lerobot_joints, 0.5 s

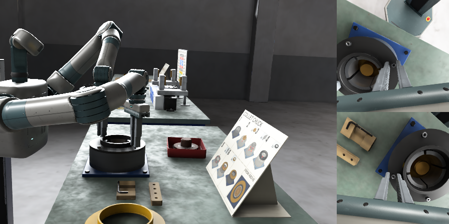R joints 103 24 -84 103 -76 98 -137, 555 -65 123, 0 0 -100, -60 80 0, 20. L joints 141 17 -120 129 128 -56 132, 389 49 122, 0 0 -100, -70 71 0, 20. Torso joints 543. Base. Camera 756 -1365 520, -6 98 -20, 100 7 5
{"right_j1.pos": 102.8, "right_j2.pos": 24.2, "right_j3.pos": -84.5, "right_j4.pos": 102.9, "right_j5.pos": -76.2, "right_j6.pos": 98.0, "right_j7.pos": -136.9, "right_grip.pos": 16, "left_j1.pos": 141.3, "left_j2.pos": 17.0, "left_j3.pos": -119.9, "left_j4.pos": 129.4, "left_j5.pos": 127.6, "left_j6.pos": -55.8, "left_j7.pos": 131.7, "left_grip.pos": 16, "t1.pos": 543.5, "forward.pos": 0.0, "left.pos": 0.0, "turn_left.pos": 0.0}

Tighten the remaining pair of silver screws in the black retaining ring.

{"right_j1.pos": 102.1, "right_j2.pos": 24.2, "right_j3.pos": -83.9, "right_j4.pos": 102.9, "right_j5.pos": -76.7, "right_j6.pos": 98.5, "right_j7.pos": -145.9, "right_grip.pos": 0, "left_j1.pos": 142.9, "left_j2.pos": 16.1, "left_j3.pos": -121.9, "left_j4.pos": 129.3, "left_j5.pos": 128.9, "left_j6.pos": -54.0, "left_j7.pos": 139.0, "left_grip.pos": 0, "t1.pos": 543.5, "forward.pos": 0.0, "left.pos": -0.1, "turn_left.pos": 0.0}
